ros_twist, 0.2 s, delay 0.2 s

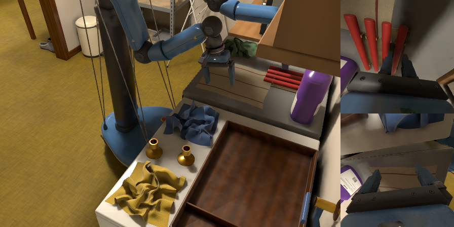R 517 -183 946, 26 0 -97, -97 1 -26, 94. L 732 137 901, 26 0 -97, 2 100 0, 27. Base. Camera 757 -1108 1610, -33 66 -67, 89 45 0

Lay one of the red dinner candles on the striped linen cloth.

right_twist: {linear: {x: 0.000, y: 0.000, z: 0.000}, angular: {x: 0.00, y: 0.00, z: 0.00}}
right_gripper: {position: 0.094}
left_twist: {linear: {x: 0.000, y: -0.001, z: -0.024}, angular: {x: 0.00, y: 0.00, z: 0.00}}
left_gripper: {position: 0.027}
cmd_vel: {linear: {x: 0.000, y: 0.000}, angular: {z: 0.00}}
